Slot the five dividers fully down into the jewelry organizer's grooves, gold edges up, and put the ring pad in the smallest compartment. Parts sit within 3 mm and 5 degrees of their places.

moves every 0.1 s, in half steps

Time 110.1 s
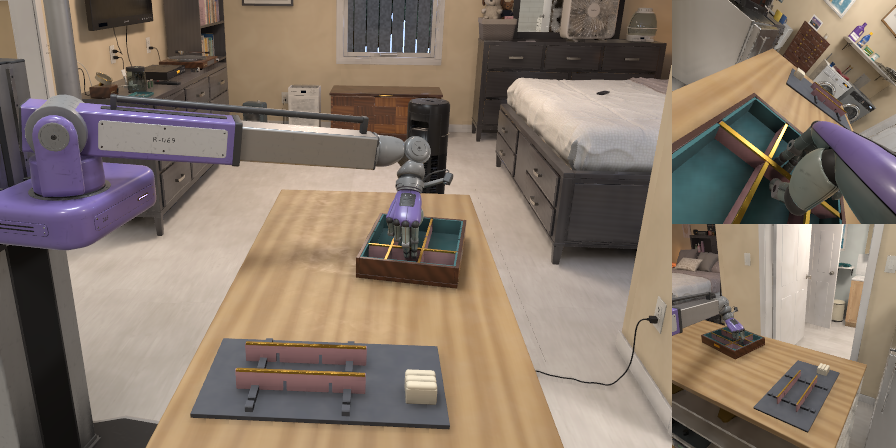C521 R548650586502600499476500403015t515532622i524562623m507562623r492529568l482531559e526597608

Rm500502500r500503506l500500505
R499488498r500502505l500500506
R499474498r500501503l500501506
R494458492r500501503
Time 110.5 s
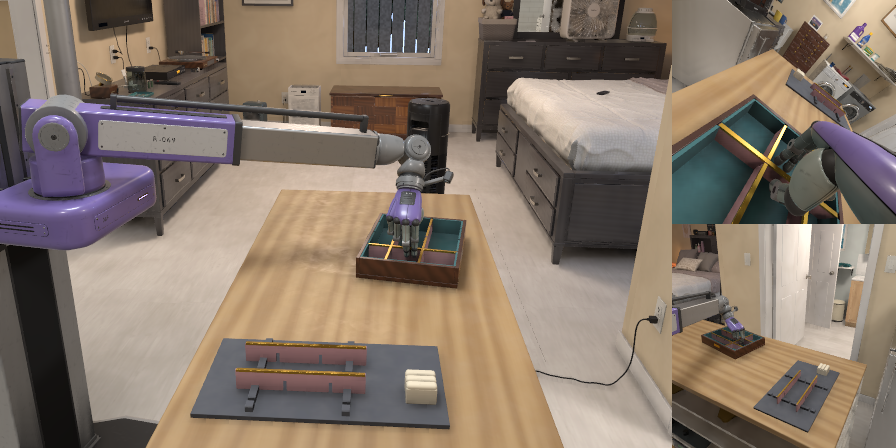C521 R549648586502600499476500403017t515531622i524564623m507564623r492531575l482531567e526595608

R488446479r500500502
R476446453500498500500r500500502l500501502
R463460423501496502500
R454476400501496502500
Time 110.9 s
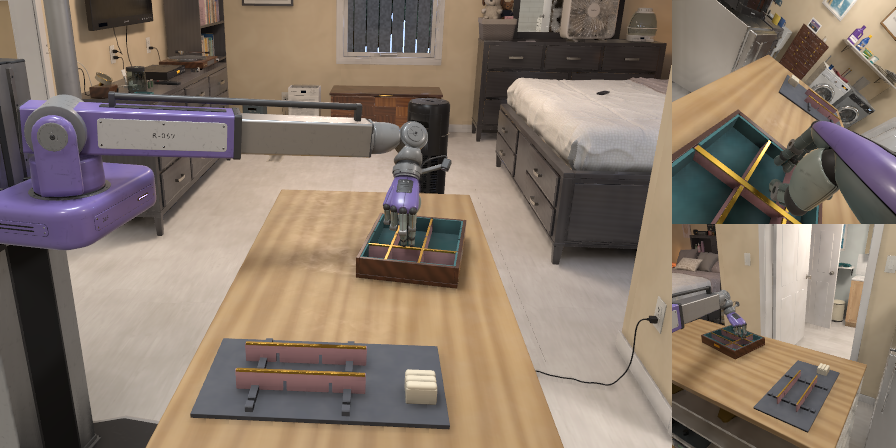C521 R545640578501600499477500403017t515531622i524564623m507564623r492531578l482532570e522587601

R448486389500496500500
R446492386500496500500
R443494386500496500500
R445496387498496501500
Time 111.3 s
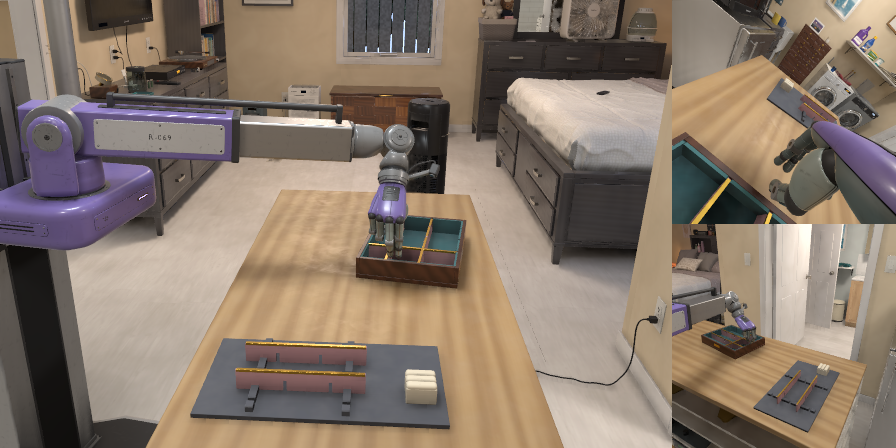C521 R535638558501600500479501402017t515532622i524564623m507564623r492531578l481532570e511586583

R446498386498496501500
R446498386498494501500
R446498386
R445498385499496498500
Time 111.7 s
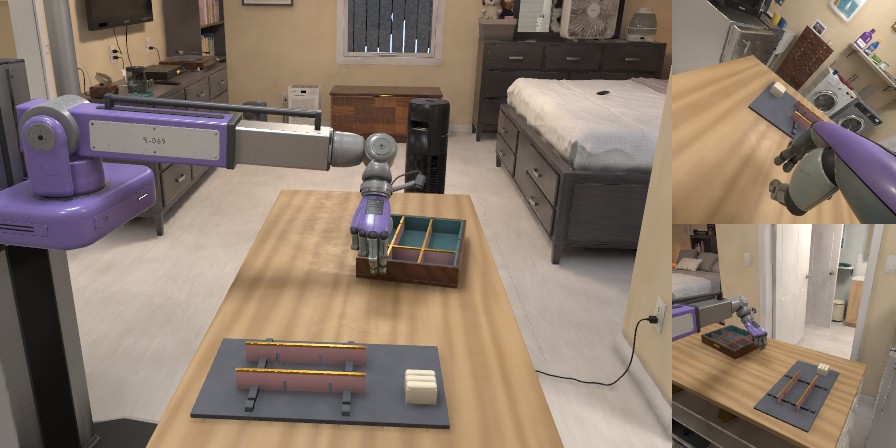C521 R526638539500600500483500402017t515532622i524564623m507564623r492531578l481532570e501586565

R447498388499496498500
R447498388500496500500
R446498389498496501500
R446498386498496501500
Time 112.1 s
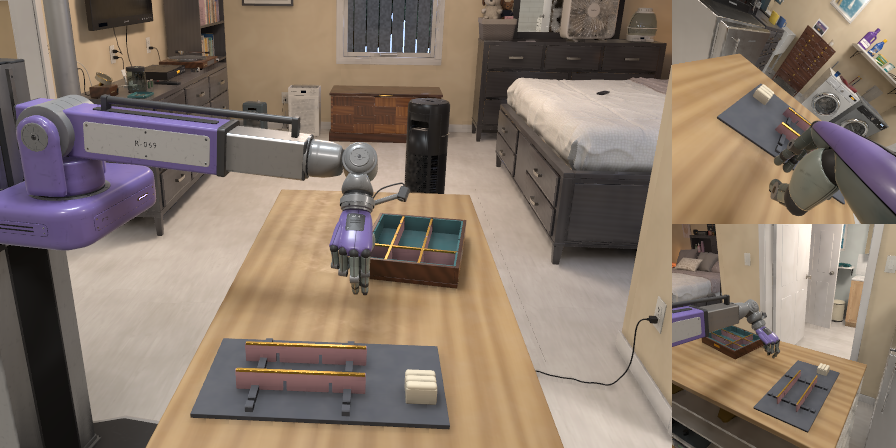C521 R515638515501600501485501401017t515532622i524564623m507564623r492531578l481532570e490585547

R446498386497496500500
R446498386499496498500
R446498389500496500500
R446498389498496501500
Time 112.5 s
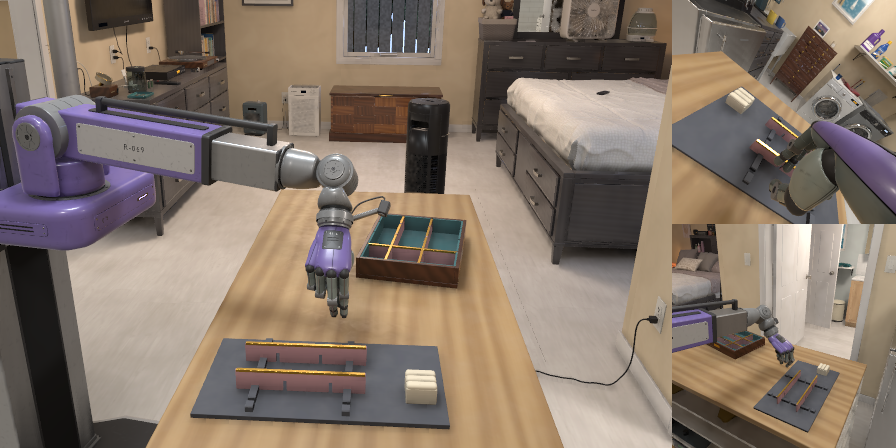C521 R505638494501600501488501401017t515532622i524564623m507564623r492531578l481532570e480585530

R448500389498496501500
R450504395497496500500
R454508405499496498500
R460510420
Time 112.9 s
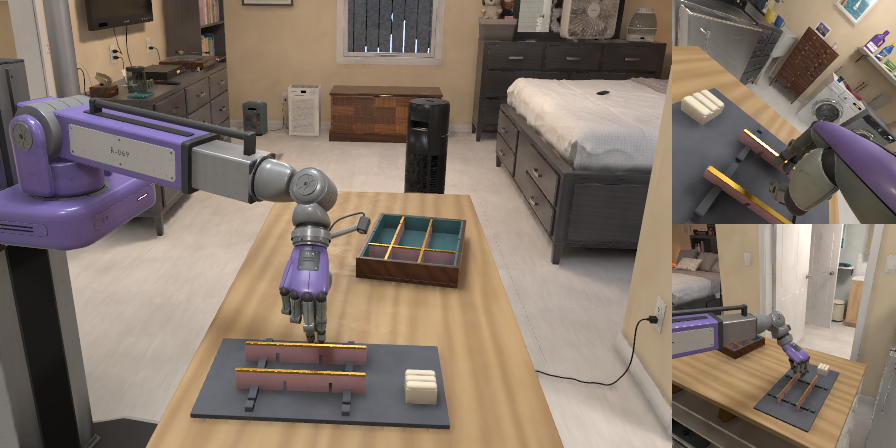C521 R495639474500600500491501400017t515532622i524564623m507564623r492531578l481532570e472586514

R468514434498498501500
R479516453498498501500
R486518470
R492514486
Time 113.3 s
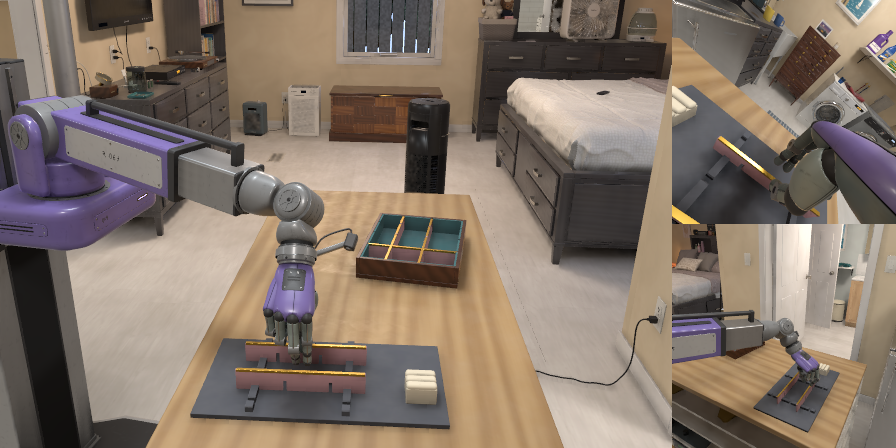C521 R491642464500600500493500400017t515532622i524564623m507564623r492531578l481532570e468589506

hold
hold
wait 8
R498500501
hold
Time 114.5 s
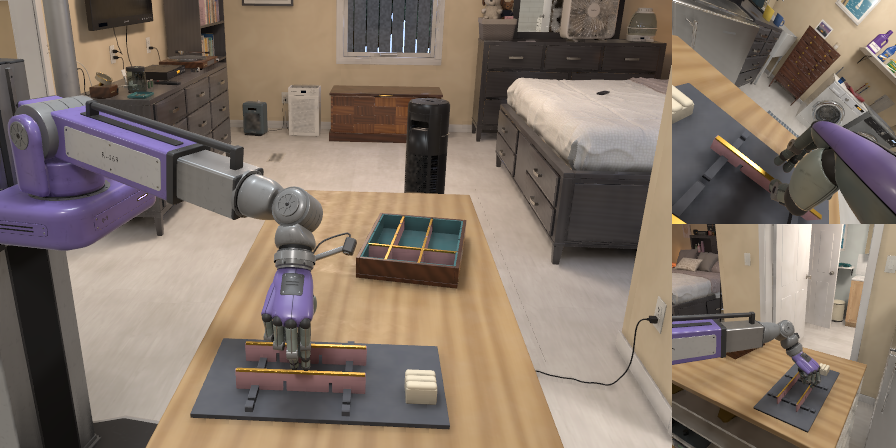C521 R490643464500600500493500400017t515532622i524564623m507564623r492531578l481532570e467590505

hold
hold
R500514500
R500530500
R500540500
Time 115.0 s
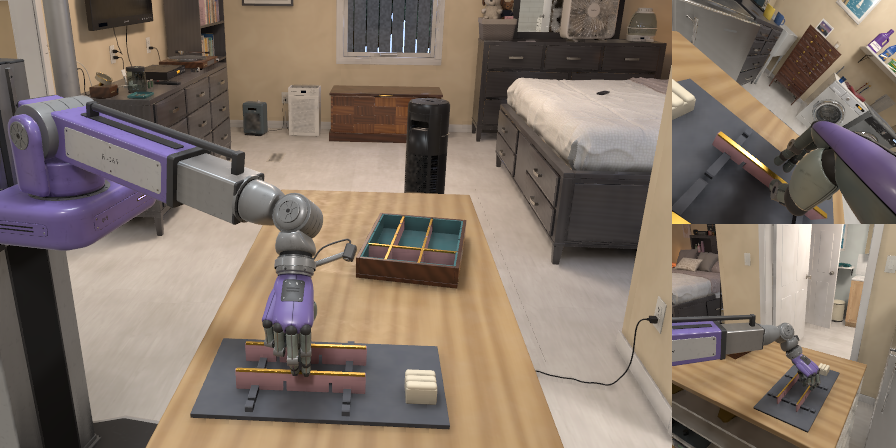C521 R490647464500600500493500400017t515532622i524564623m507564623r492531578l481532570e468592505

R497534500t500502500i500497499m500499500
R497524500t500505500i500494499m500495500
R497516500t500505500i500496499
R500508500t500504500m500495500
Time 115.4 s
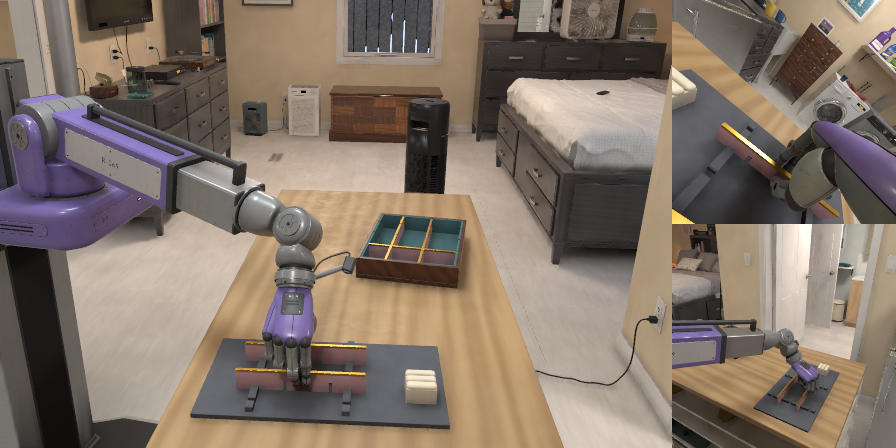C521 R490651464500600500493500400008t515536622i524559622m507559623r492531578l481532570e468597505

Rt500504500i500498499m500495500
Rt500504500i500495499m500495500
Rt500504500i500497499m500495500
Rt500499500i500502501m499500500
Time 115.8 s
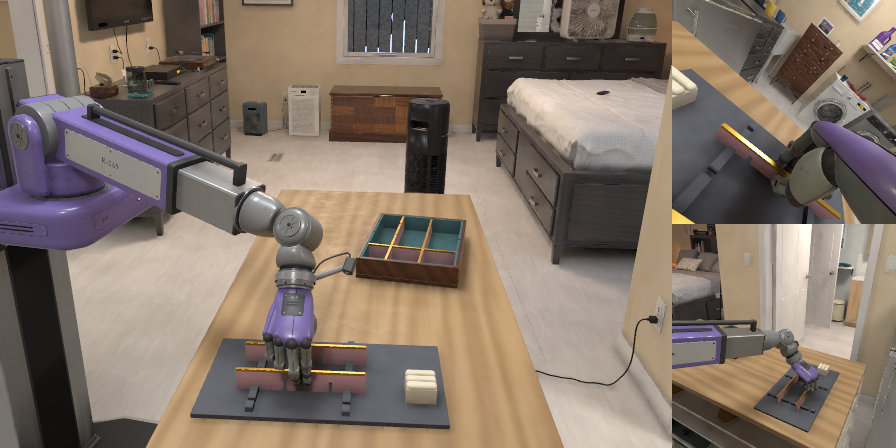C521 R490651464500600500493500400003t515538623i524556621m507555624r492531578l481532570e468597505

Rt501506498i499500500m499497499l501500500
Rt502514494i499495498m499493496r500499497l501499498
Rt503520490i498491497m499489494r500499496l502499496
Rt502520490i498491497m499488494r500499496
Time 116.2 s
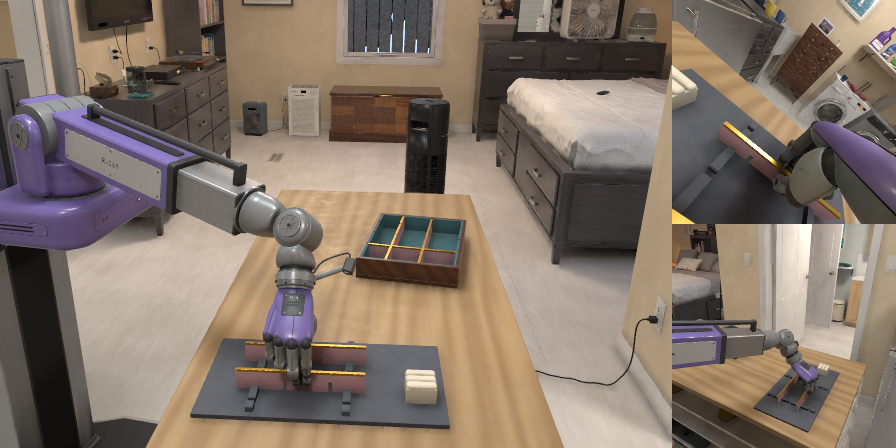C521 R490652464500600500493500400000t515540621i524556621m506555623r492531576l482531568e468597505

Rt502519491r500499496l502500496
Rr500499496l501499496
R498490501t502516493i499493498m501491495r500499496l501499496
R497476500t502513494i499495498m501492496r500499496l501499496
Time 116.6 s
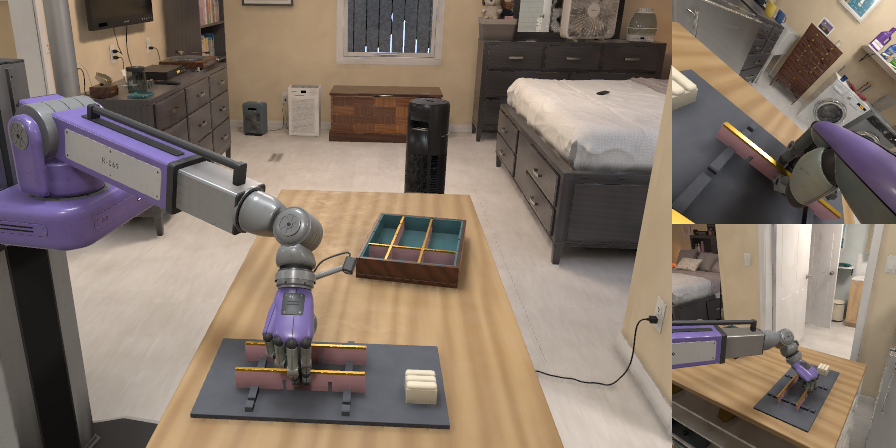C521 R490651464500600500493500400000t515540621i523555621m506555623r492529571l483530562e468597505

R501454504500498500500t501512496i499496499r500499496l501500496
R504436512500494500500t501511496m499493497r500499496
R512432531500484500500t501510496i500497499r500499496l500500498
R521440554500470500500m499494497r500500496l500501498
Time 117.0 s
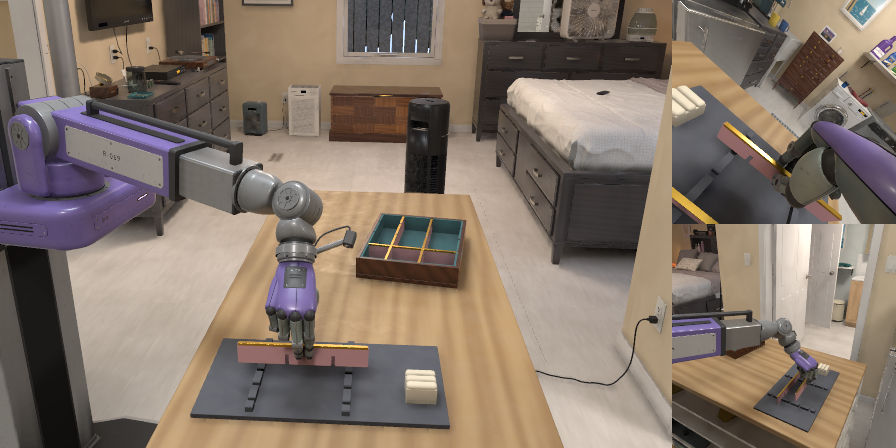C521 R492640468500600500499500400001t515540622i523556621m506555623r492528567l483530558e467588507

R527458572500462500500t501509496
R530474580500458500500
R531484581500456500500t500509497m500495498r499501497
R533492582502456499500i499498499
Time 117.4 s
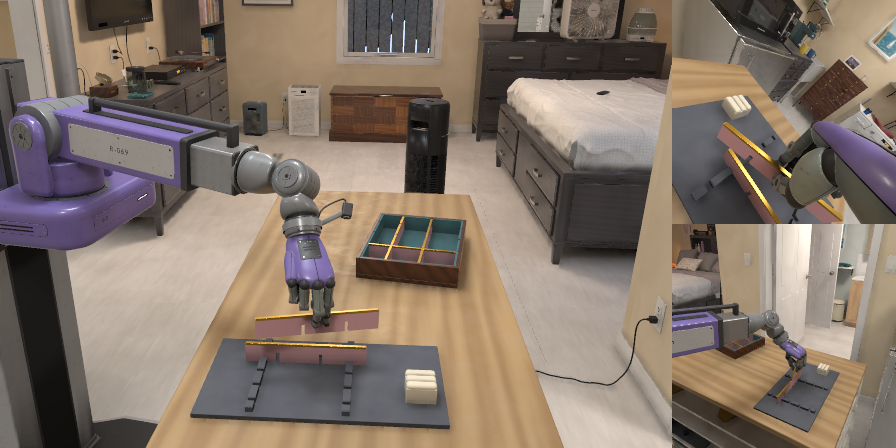C521 R497635481500600499523499403001t515539622i524555621m506555623r492529565l483531557e465583518

R532498580502456499500t500509497
R532500580502456499500
R531500581502456499500
R531500581502456499500t500508497
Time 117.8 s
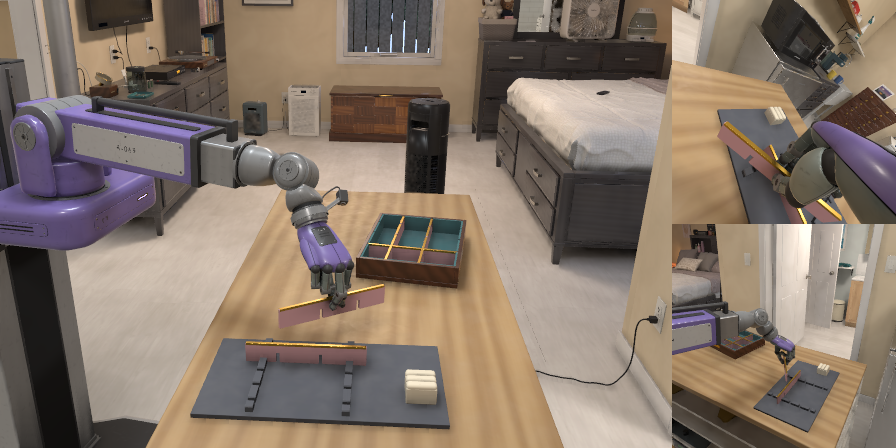C521 R505635498500600500553500415001t515539622i523556621m507555623r492529564l483531556e464583528

R532500583502456499500
R532500580500456500500
R532498580500456500500
R532498580502456499500
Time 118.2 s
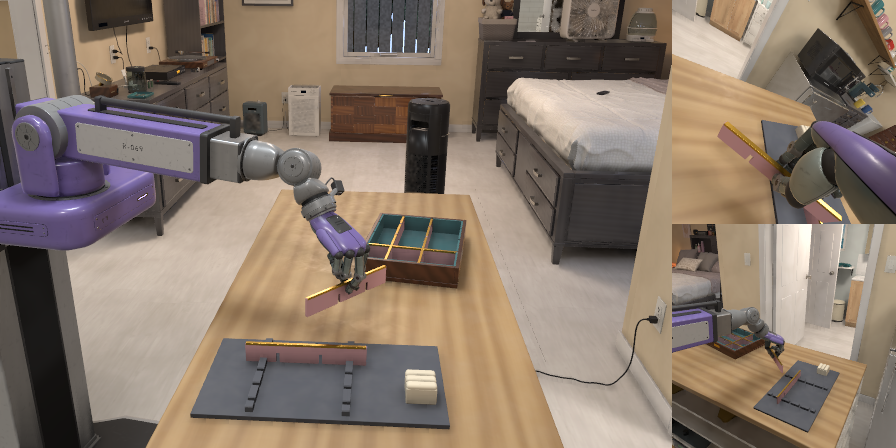C521 R510635511499600499572500431001t515539622i523556621m507555623r492529564l483531556e464583536

R532498580502456499500
R533500582502456499500
R532500580502456499500
R531500581503456500500
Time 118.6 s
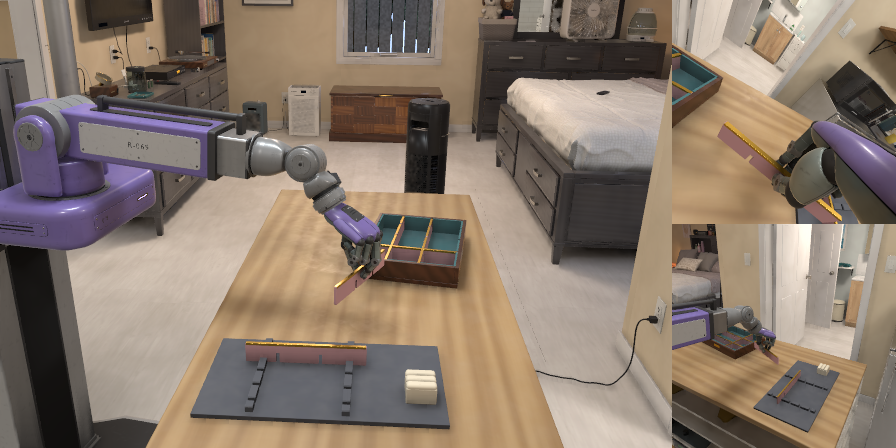C521 R518635528500600499590500457001t515539622i523556621m507555623r492529564l483531556e466583543

R532500580503456500500
R532500580503456500500
R532500580502456499500
R532498580502456499500
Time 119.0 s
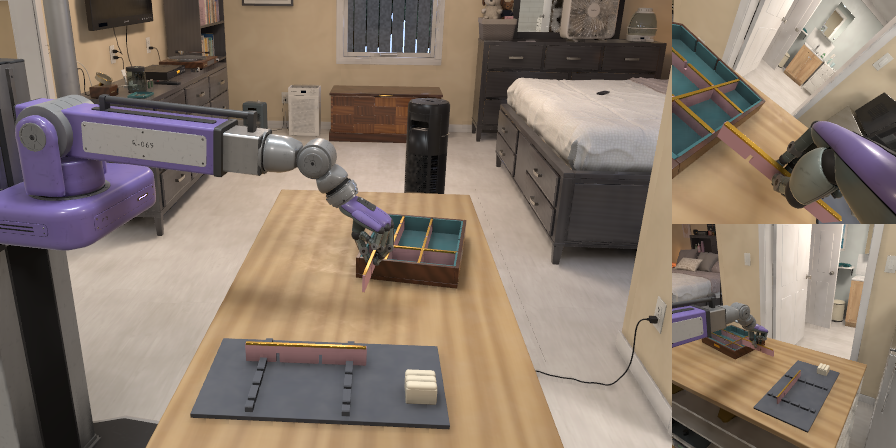C521 R524635544500600499599500485001t515539622i523556621m507555623r492529564l483531556e471583549

R533498582502456499500
R533498582503456500500
R532500580503456500500
R532500580503456500500
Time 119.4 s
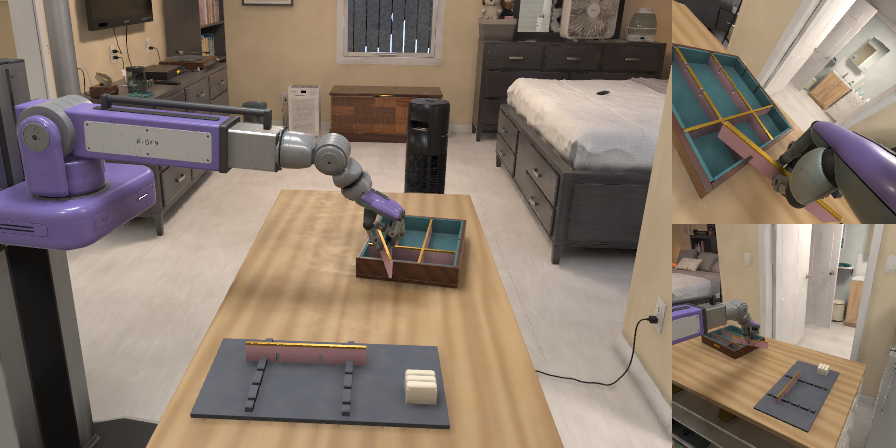C521 R530635557500600499600501510001t515539622i523556621m507555623r492529564l483531556e478583555

R532500580502456499500
R532500580502456499500
R532498580502456499500
R532498580503456500500
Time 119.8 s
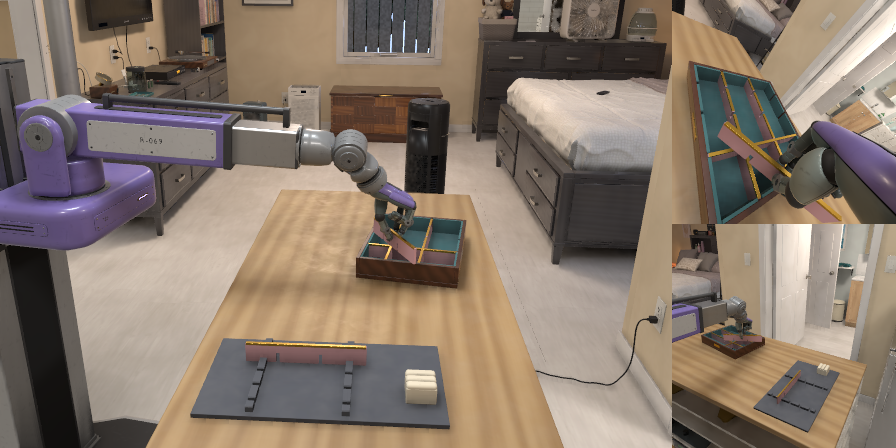C521 R537635574500600499591500541001t515539622i523556621m507555623r492529564l483531556e487583561

R533498582503456500500
R532500580503456500500
R532500580503456500500
R532498580503456500500
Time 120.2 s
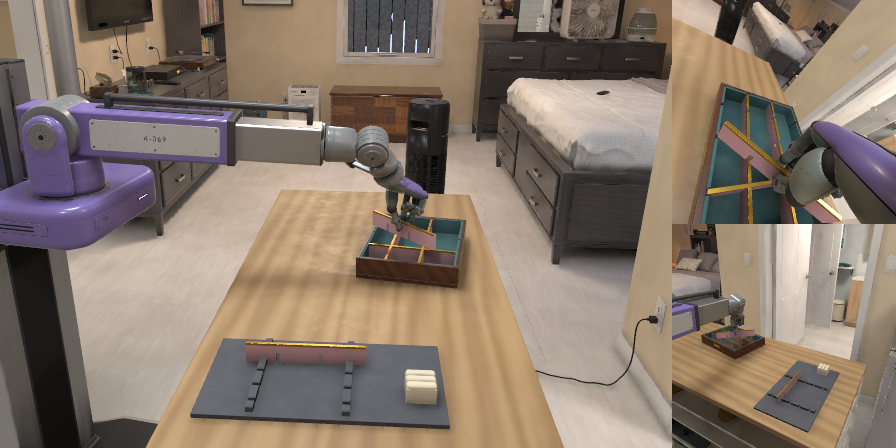C521 R544635590500600499576500565001t515539622i523556621m507555623r492529564l483531556e498583568

R532498580502456499500
R532498580502456499500
R531498578500456500500
R532498580501456502500
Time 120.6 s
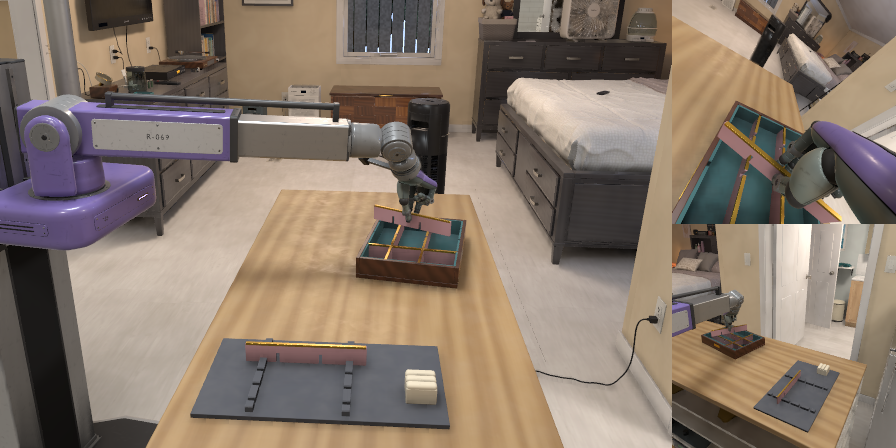C521 R550635605500600499554501584001t515539622i523556621m507555623r492529564l483531556e511583577

R530498574501460502500t499508497m499494497
R526500568502464499500
R522502555502468499500
R518504549502474499500
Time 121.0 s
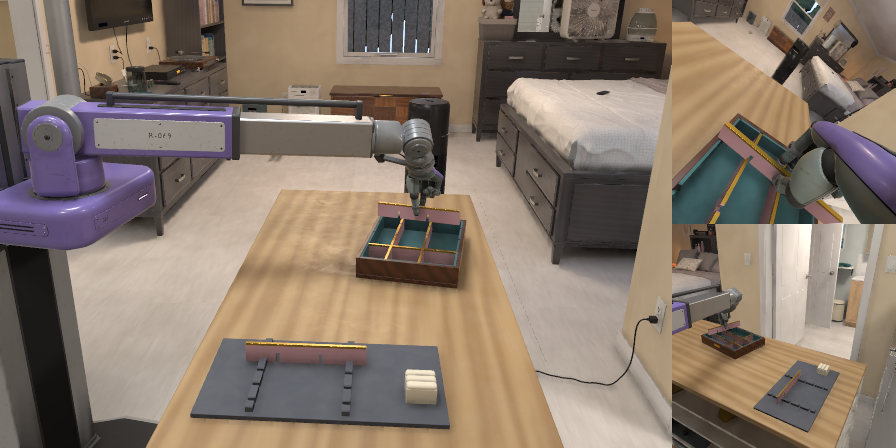C521 R556636618500600499533501594001t515539622i523556621m506555623r492529564l483531556e524584587

R514504537503480500500
R507506524500486500500
R504506512500492500500
R501506504
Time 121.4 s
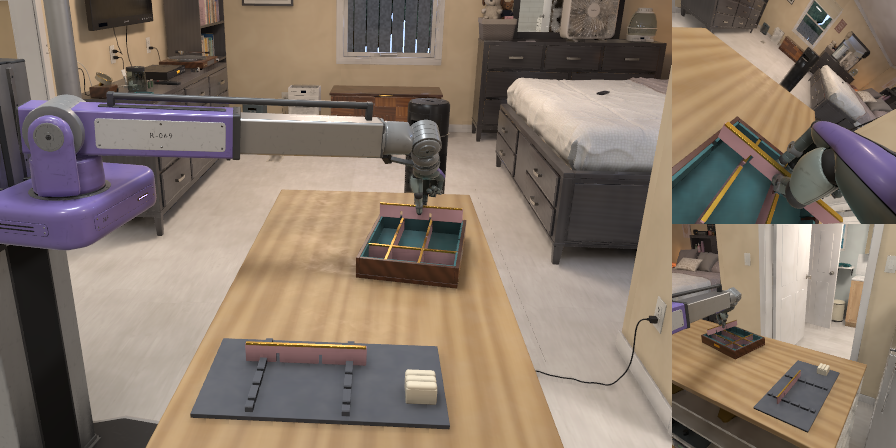C521 R558637622500600499525501597001t514539622i523556621m506555623r492529564l483531556e529585591

R498504501
R497502500
hold
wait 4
R498496497
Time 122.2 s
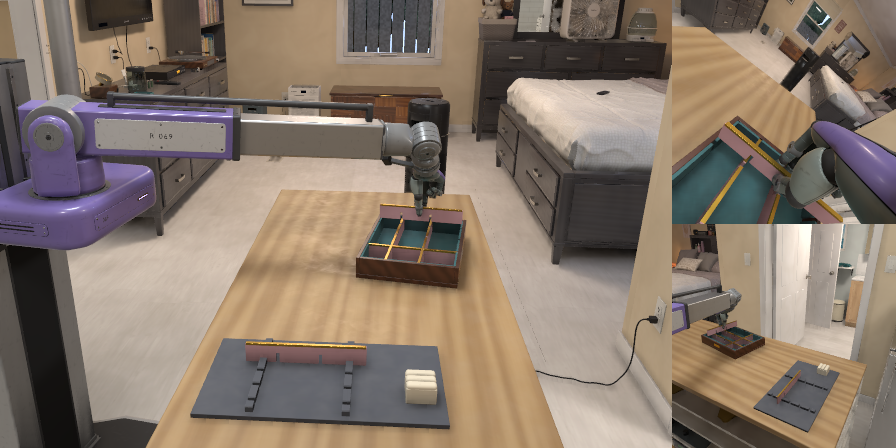C521 R558638622500600500525500597001t514539622i523556621m506555623r492529564l483531556e529586591

hold
hold
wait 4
R497504500500494500500
R498512501500490500500
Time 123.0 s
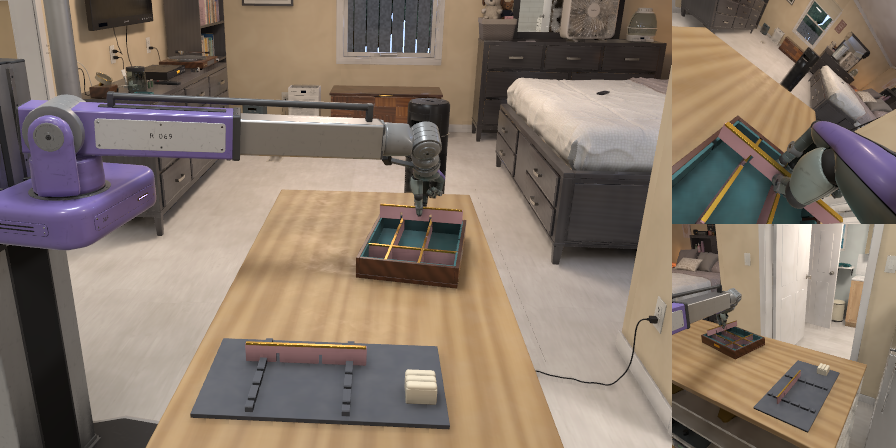C521 R558638622500600500524500597001t514539622i523556621m506555623r492529564l483531556e529586591

R500514500500490500500
R499510498
R497504495t498507497
R495500493
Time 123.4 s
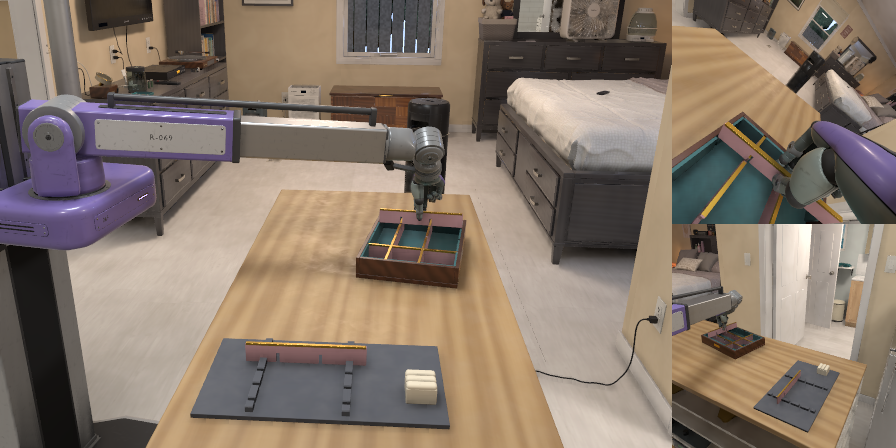C521 R558641622500600500520500598001t514539622i523556621m506555623r492529564l483531556e531589591

R495500493501500502500
R495500496502500503500
R496500501
R498500504
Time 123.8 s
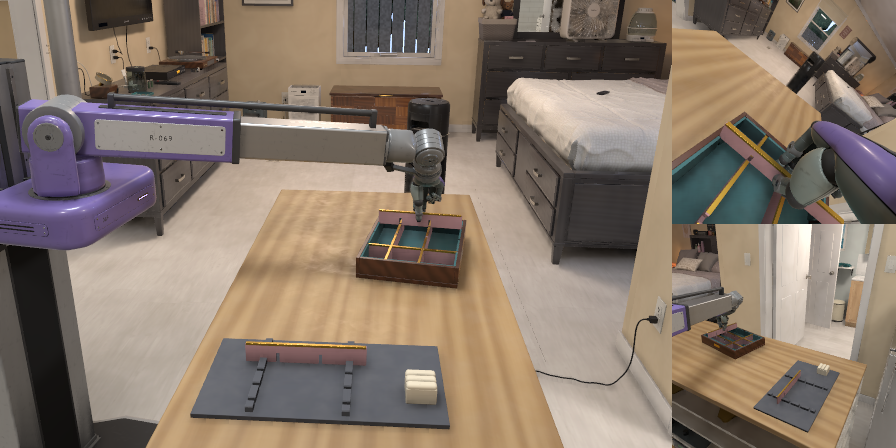C521 R557642622498600501520500598001t514539622i523556621m506554623r492529564l483531556e531589590

R499502506
hold
R498500501
hold
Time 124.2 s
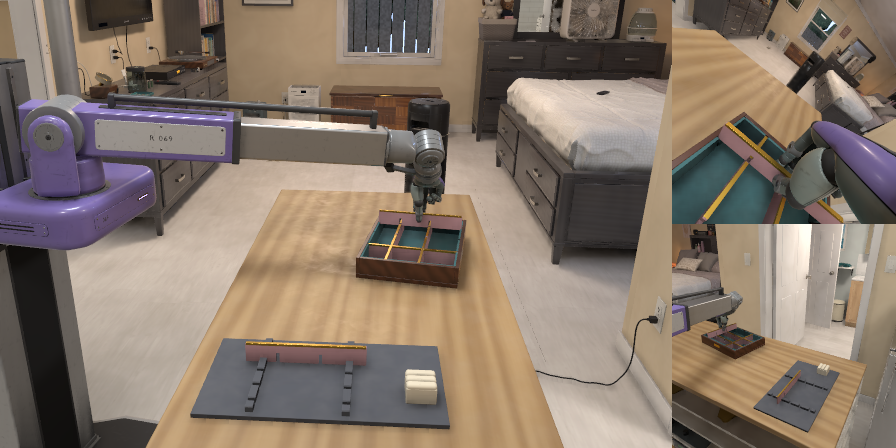C521 R557642623498600501520500598001t514539622i523556621m506554623r492529564l483531556e531590591

hold
hold
hold
R494500499
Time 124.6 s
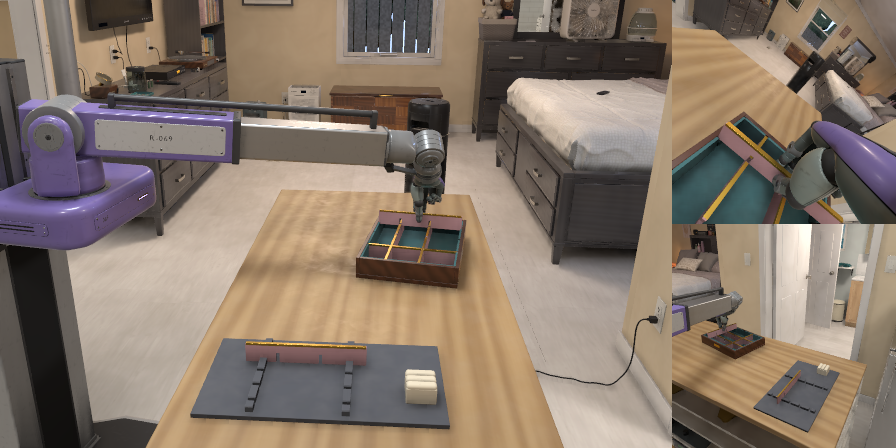C521 R557642623498600501520500598001t514539622i523556621m506554623r492529564l483531556e531590591

R493504497501500502500t500508497m500496498
R501508494
R507508493
R500508497
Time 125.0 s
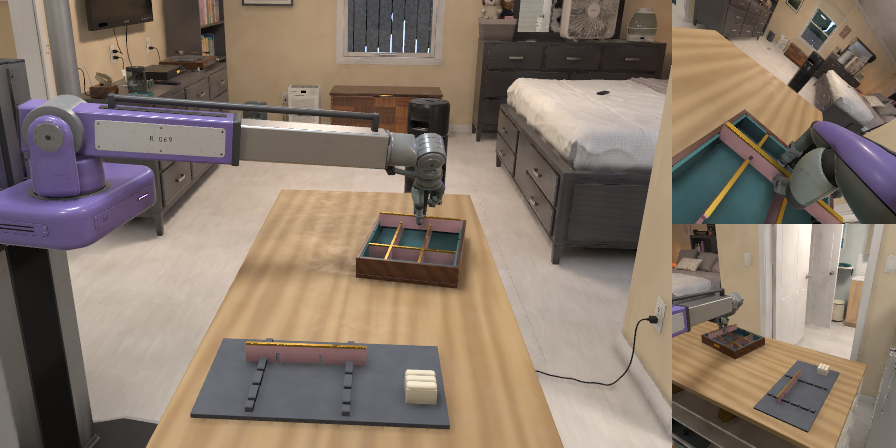C521 R558644622497600501520500598001t514539622i523556621m506555623r492529564l483531556e532591590

R490508500
R496508498
R505508497
R500508497
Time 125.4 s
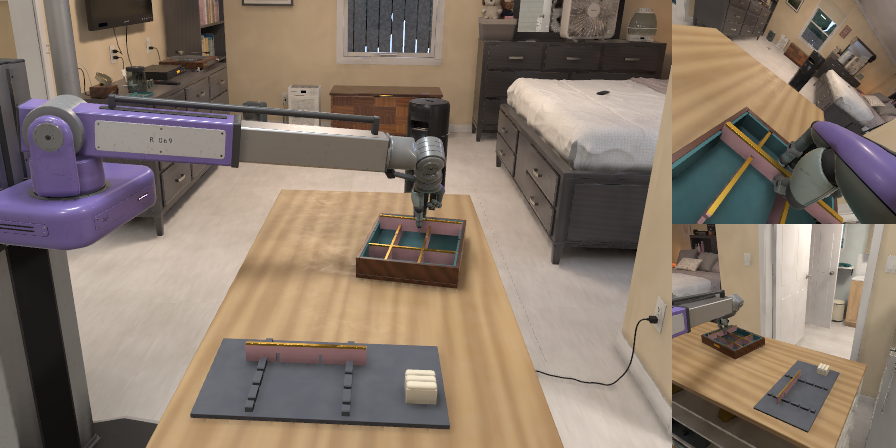C521 R558646622497600501520500598001t514539622i523556621m506555623r492529564l483531556e532593590

R490506500
R496506498
R506506498
R502508499t502507498m500495498
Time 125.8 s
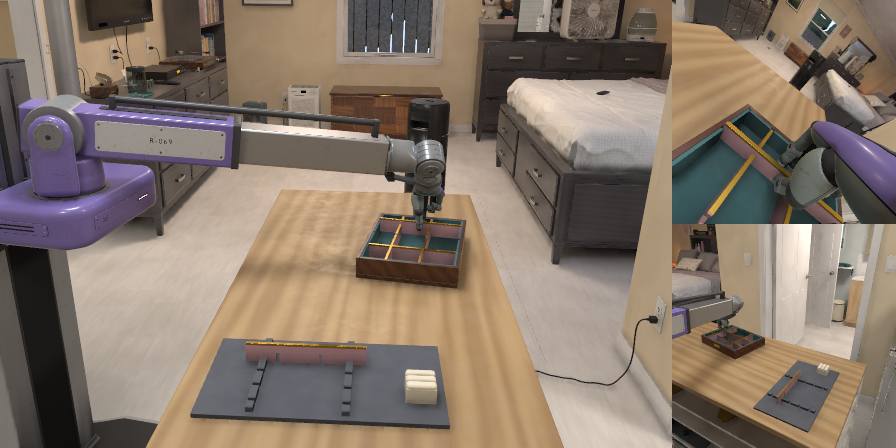C521 R558648622497600501520500598001t514539622i523556621m506555623r492529564l483531556e532595590

R490508500
R494508499
R506506498
R505508497
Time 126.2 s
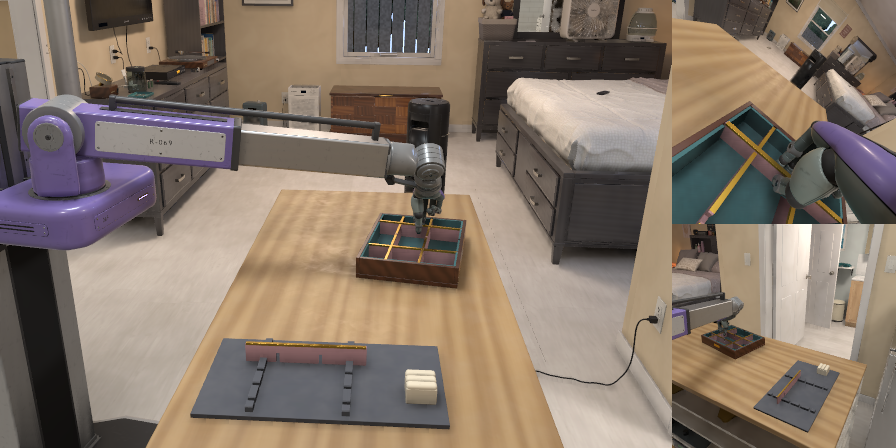C521 R558650622497600501520500598001t515539622i523556621m507554623r492529564l483531556e532596590

R496506498t501506498m499497499r500500499
Rt499502499i500499500m500499500
R494498499t499500500i500501500m500501500r499500500l499500500
Rt499499500r499500500l499500500
R497496500t499499500i500501501m500501500r500500499l501500500
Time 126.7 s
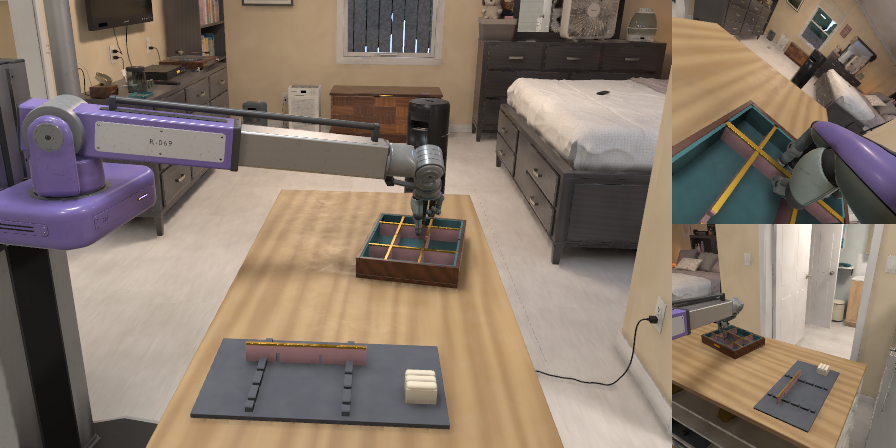C521 R557650622497600501520500598003t514538622i523557622m507556623r491529564l482531556e532597590

Rt499499500i500501501m500501500r501500500l501500500
Rt500497500i500503501m500503500
R499496498t500494500i500506501m500507500r500500503l500500502
Rt501495500l500500508
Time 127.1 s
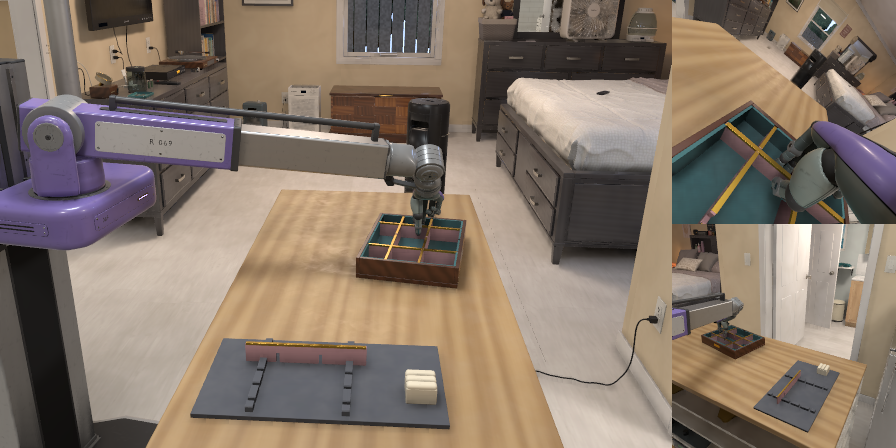C521 R557650622497600501520500598008t514535622i523559622m507558623r492529564l483531556e532597590

Rr499501509l500500510
Ri501501500l500501510
R497488500l500501506
R497474500r500501503l500501504
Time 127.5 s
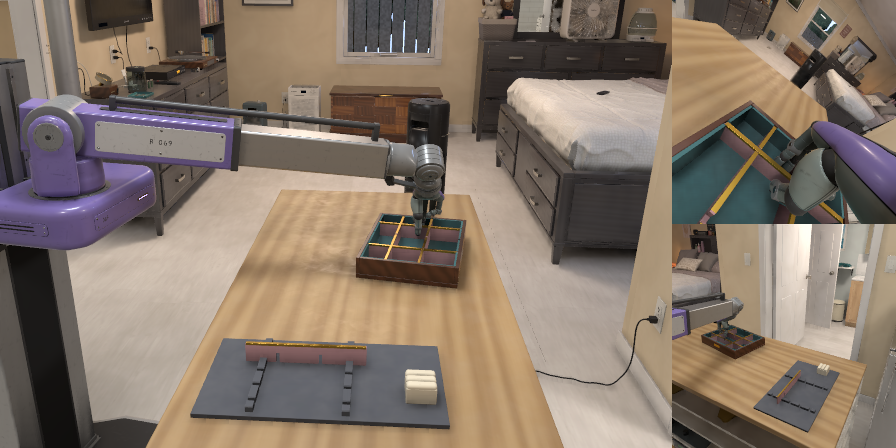C521 R557650622497600501520500598016t514532622i524563623m507563623r492530574l482531567e532596590

R494458492r500501503
R489446481499500498500i500501500l500501502
R479448456l500501502
R466460428500498500500
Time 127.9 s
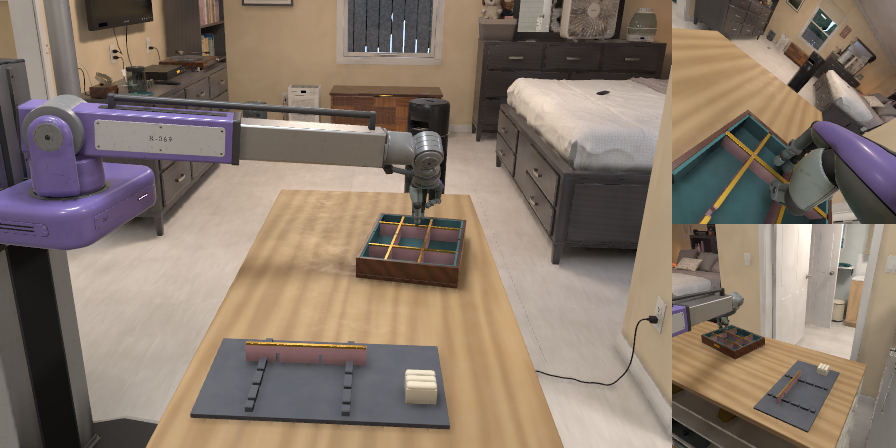C521 R556641619498600500520500598017t514531622i524564623m507563623r492531577l482532569e530589588

R455474402
R448484392500496500500
R447490391
R447494391500496500500
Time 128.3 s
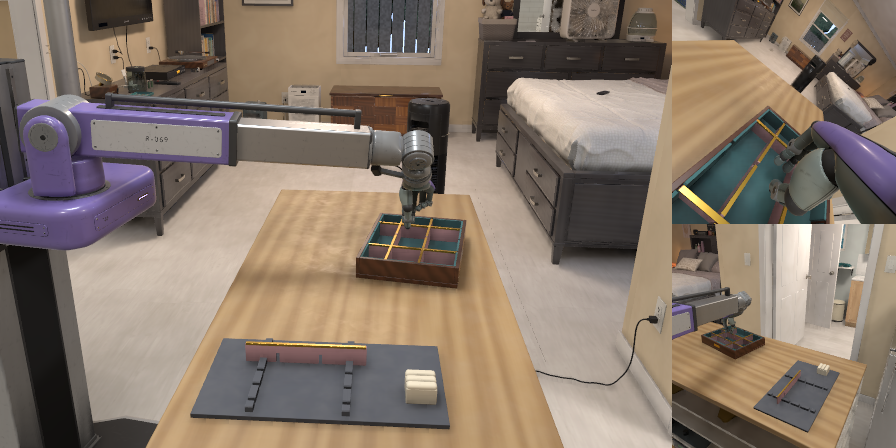C521 R547638600498600501518499598017t514531622i524564623m507563623r492531578l481532570e521586572

R446496389
R445498387500496500500
R447498388
R447500388498496501500
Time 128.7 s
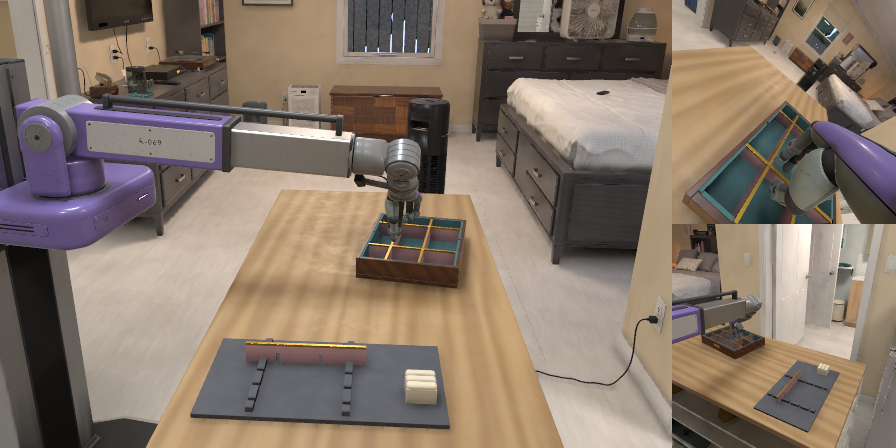C521 R538638582499600501517499599017t514531622i524564623m507563623r492531578l481532570e511586554

R448500389498496501500
R447500388
R447498388498496501500
R446498389
